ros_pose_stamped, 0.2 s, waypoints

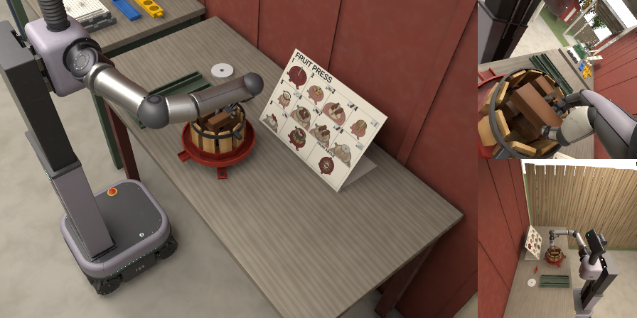R 399 -381 188, 0 0 -100, -1 100 0, 24, tips 14 19 104, 20 56 106, 5 56 105, -9 36 47. Base. Camera -226 -1277 1245, 38 52 -77, 80 -59 0
pose: {position: {x: 0.3987, y: -0.3811, z: 0.1879}, orientation: {x: -0.006, y: 1.000, z: 0.001, w: 0.001}}
gripper: {position: 0.0244}
thumb: {thumb_x: 0.0139, thumb_y: 0.0190, thumb_z: 0.1045}
index: {index_x: 0.0204, index_y: 0.0558, index_z: 0.1058}
middle: {middle_x: 0.0054, middle_y: 0.0560, middle_z: 0.1050}
ring: {ring_x: -0.0090, ring_y: 0.0361, ring_z: 0.0471}
base: {forward: 0.0000, left: 0.0000, turn_left: 0.000}

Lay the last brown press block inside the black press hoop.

pose: {position: {x: 0.3996, y: -0.3781, z: 0.1832}, orientation: {x: -0.013, y: 1.000, z: 0.004, w: -0.013}}
gripper: {position: 0.0095}
thumb: {thumb_x: 0.0167, thumb_y: 0.0428, thumb_z: 0.0967}
index: {index_x: 0.0184, index_y: 0.0429, index_z: 0.1019}
middle: {middle_x: 0.0045, middle_y: 0.0459, middle_z: 0.1013}
ring: {ring_x: -0.0091, ring_y: 0.0362, ring_z: 0.0472}
